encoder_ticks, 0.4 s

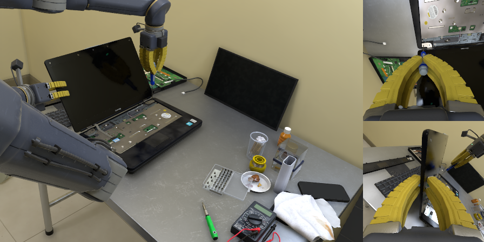R joints 41 -6 -93 97 0 -100 -100, 487 269 899, 89 35 -28, 45 -76 47, 10. L joints 80 9 -88 27 -125 94 86, 820 207 905, 5 1 -100, -99 -10 -5, 0. Camera 19 -612 1428, 65 53 -54, 68 -72 11
2514,1974,986,3155,2052,913,914,10,2955,2155,1052,2356,628,3118,3022,0

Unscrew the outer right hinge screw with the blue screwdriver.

2515,1976,986,3158,2054,916,914,7,2944,2147,1091,2341,588,3128,3635,0
